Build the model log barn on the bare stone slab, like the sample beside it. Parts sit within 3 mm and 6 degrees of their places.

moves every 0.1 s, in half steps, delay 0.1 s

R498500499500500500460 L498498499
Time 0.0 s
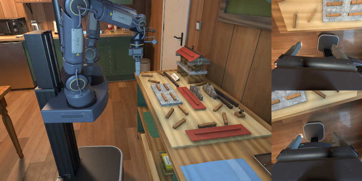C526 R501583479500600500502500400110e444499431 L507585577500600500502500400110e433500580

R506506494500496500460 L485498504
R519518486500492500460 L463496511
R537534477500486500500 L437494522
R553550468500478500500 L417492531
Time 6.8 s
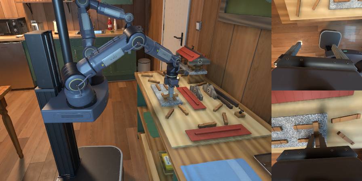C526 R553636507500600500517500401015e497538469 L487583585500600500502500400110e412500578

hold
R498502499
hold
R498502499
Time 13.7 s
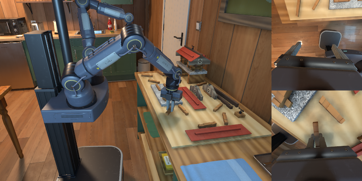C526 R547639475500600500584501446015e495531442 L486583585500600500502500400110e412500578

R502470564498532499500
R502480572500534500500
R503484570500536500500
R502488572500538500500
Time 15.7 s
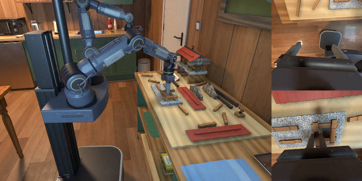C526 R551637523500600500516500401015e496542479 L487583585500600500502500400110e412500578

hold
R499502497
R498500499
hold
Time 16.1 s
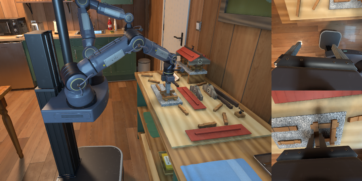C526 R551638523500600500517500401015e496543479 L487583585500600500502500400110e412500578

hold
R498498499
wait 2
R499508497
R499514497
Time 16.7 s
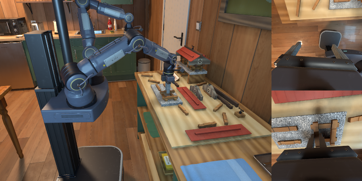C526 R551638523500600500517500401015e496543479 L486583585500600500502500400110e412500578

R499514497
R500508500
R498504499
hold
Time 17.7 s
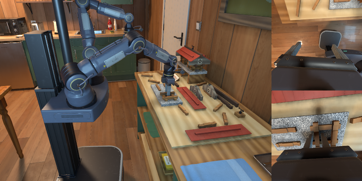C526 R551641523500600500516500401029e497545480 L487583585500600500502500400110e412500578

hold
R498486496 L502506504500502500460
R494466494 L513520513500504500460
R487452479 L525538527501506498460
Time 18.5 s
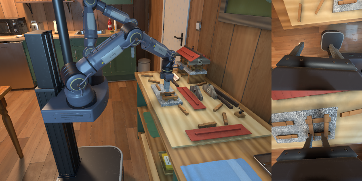C526 R545628513500600500515500401029e490528469 L496597594500600499495499400076e431500581

R445456410500504500500 L549574552501510498463
R445456410 L549572552501512498500
R447456411499504502500 L549572552501512498500
R446454408499504502500 L551574554501510498500
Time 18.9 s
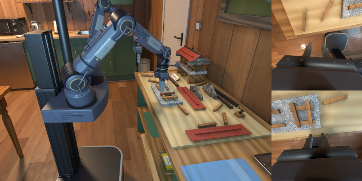C526 R534619494501600500513500401029e480515454 L506612606500600500487499401031e450507587

R448456409499504502500 L550572551501510498500
R446456408500504500500 L549570550501510498500
R447458411 L541564542501510498500
R446456408499504502500 L533554534501508498500
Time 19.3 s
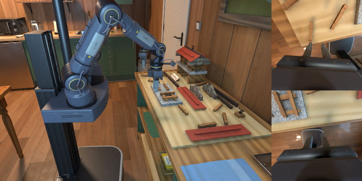C526 R523610476501600500510500400029e466505440 L517628617500600500480499402031e464519594

R446456408499504502500 L520538521
R446456408 L509524508501502498500
R446456408500504500500 L503512502
R446456408 L500504500
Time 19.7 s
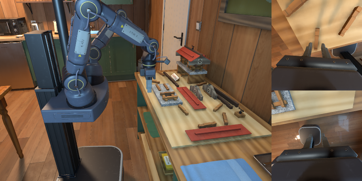C526 R512601457501600500508500400029e448500429 L521636621500600500477500403031e469524596

R447456411499504502500
R447456411499504502500
R447456411499504502500
R449458415499504502500
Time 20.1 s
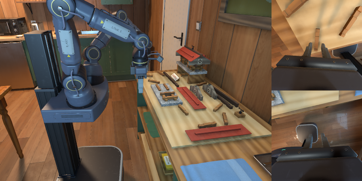C526 R501592438501600500505500400029e430499422 L521636621500600500477500403031e469524596

R451460416
R458468430500502500500
R472478452500502500500
R483486472
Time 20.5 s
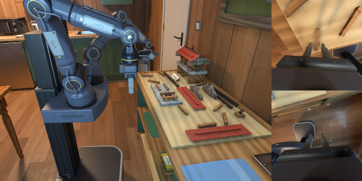C526 R492585422501600501503501400029e417500420 L521636621500600500477500403031e469524596

R491492484
hold
hold
hold
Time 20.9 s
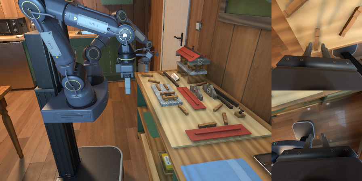C526 R491583420500600500502500400029e416500420 L521636621500600500477500403031e469524596

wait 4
L498510499
L498524499
L500536500
L500540500
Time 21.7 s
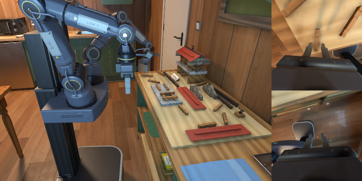C526 R491583420500600500502500400029e416500420 L521639621500600500477500403031e471526597

L498536499
L498528499
L498514499
hold
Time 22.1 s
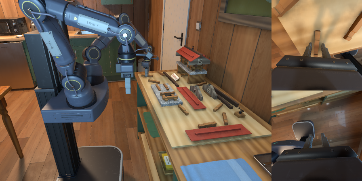C526 R491583420500600500502500400029e416500420 L521647621500600500477500403031e473530598

hold
L498496499500500500468
hold
L500498500
hold
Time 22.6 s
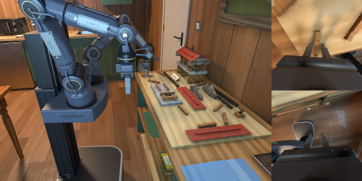C526 R491583420500600500502500400029e416500420 L521647621500600500477500403028e473530598

hold
hold
L499496497
L503484488500496500500
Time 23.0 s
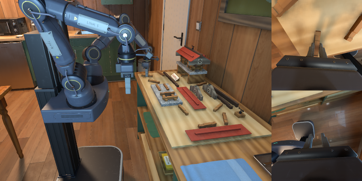C526 R491583420500600500502500400029e416500420 L521647621500600500477500403015e473530598

L509470472500494500500
L519466443500490500500
L527472417500486500500
R498500499 L534476403500482500500
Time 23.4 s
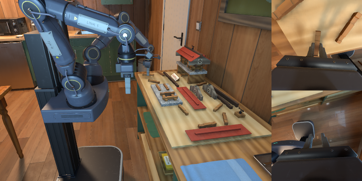C526 R491583420500600500502500400029e416500420 L525641610500600500484500401015e474525592

L537478395500480500500
L538478393500480500500
L538480393500480500500
L537480395500482500500
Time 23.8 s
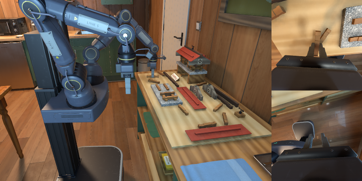C526 R491583420500600500502500400029e416500420 L533637588500600500498500400015e479522579

L536480396500482500500
L532482406500484500500
L530486419498484499500
L524494436498488499500
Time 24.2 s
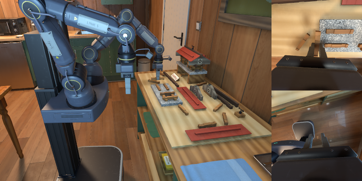C526 R491583420500600500502500400029e416500420 L541633568500600500510500401015e483522568

L518500452500490500500
L512506465500494500500
L507508476500496500500
L503510488
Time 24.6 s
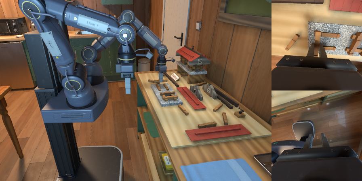C526 R491583420500600500502500400029e416500420 L544635560500600501516501401015e486523563

L501510496
L498510499
L498508499
hold
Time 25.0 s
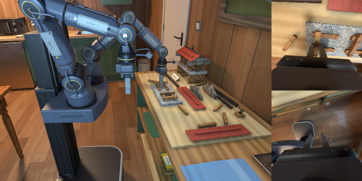C526 R491583420500600500502500400029e416500420 L544637559500600500516500401015e487524562

L499502502
L499502502
L497502501
L497500501
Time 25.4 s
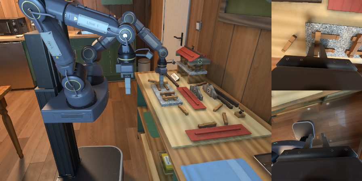C526 R491583420500600500502500400029e416500420 L544637559500600500516500401015e487525562

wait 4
L499498502
hold
hold
hold
L499508502
L499514502
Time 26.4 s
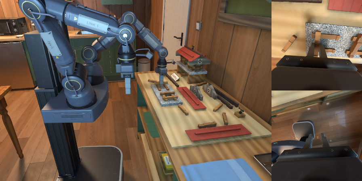C526 R491583420500600500502500400029e416500420 L544638560500600500516500401015e487525562

L499516502
L500510500
hold
hold
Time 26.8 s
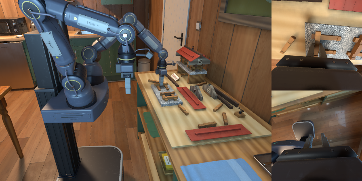C526 R491583420500600500502500400029e416500420 L545640560500600500516500401015e489527562

L497500501
hold
L497500501500500500514
hold
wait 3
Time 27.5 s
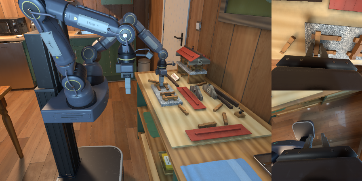C526 R491583420500600500502500400029e416500420 L544640560500600500516500401029e489527562

hold
L499496502500500500503
L498480503500502500500
L496462509500506500500
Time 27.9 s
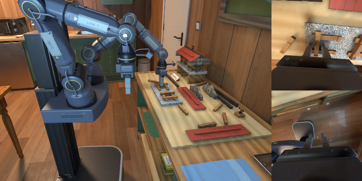C526 R491583420500600500502500400029e416500420 L544639560500600500515500401032e488526563

L489462524498516499500
L483474539500524500500
L480486547500530500500
L481492550500534500500
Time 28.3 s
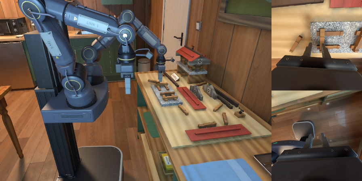C526 R491583420500600500502500400029e416500420 L542633567500600500500500400032e483522568

L479496553500536500500
L477498555500538500500
L477500555500538500500
L480502551500536500500
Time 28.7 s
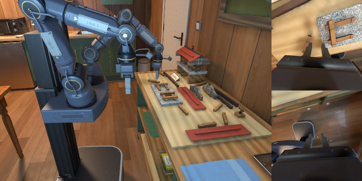C526 R491583420500600500502500400029e416500420 L537633578500600500473500404032e480521577

L481504550500532500500
L483504544500530500500
L485506536500524500500
L490510522500514500500
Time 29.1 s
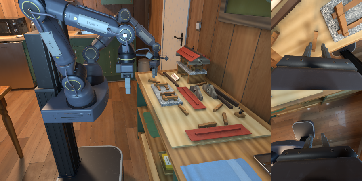C526 R491583420500600500502500400029e416500420 L534634588500600500453500412032e477522583

L494510508500506500500
L496508502
hold
hold
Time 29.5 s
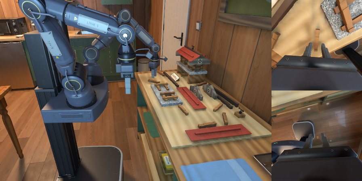C526 R491583420500600500502500400029e416500420 L534636589500600500450500413032e477523584

hold
L498520499
L498542499
L497550501
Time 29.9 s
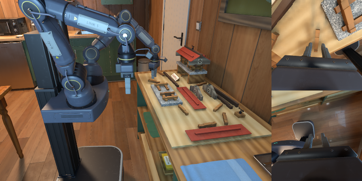C526 R491583420500600500502500400029e416500420 L533641589499600500450500413032e479525584

L499542502
L497526501
hold
hold
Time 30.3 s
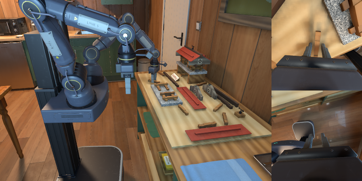C526 R491583420500600500502500400029e416500420 L533647589500600500450500413032e482529585

L498498499501500498468
hold
hold
hold
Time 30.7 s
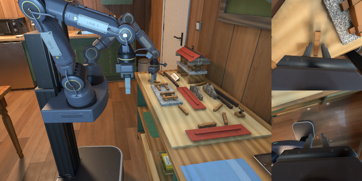C526 R491583420500600500502500400029e416500420 L533647589500600501450501413021e482528584

hold
hold
L499496502
L497478501
L501456496500498500500
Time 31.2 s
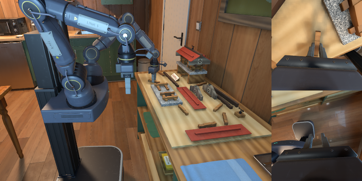C526 R491583420500600500502500400029e416500420 L533646589500600501450501413015e481528584

L505444475500490500500
L512444453500480500500
L519456433500470500500
L524470422500466500500
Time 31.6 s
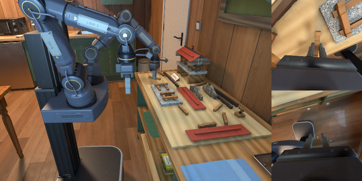C526 R491583420500600500502500400029e416500420 L535635582500600501459501409015e479522578

L524478415500462500500
L525482413500460500500
L525484413498460499500
L523488416498464499500
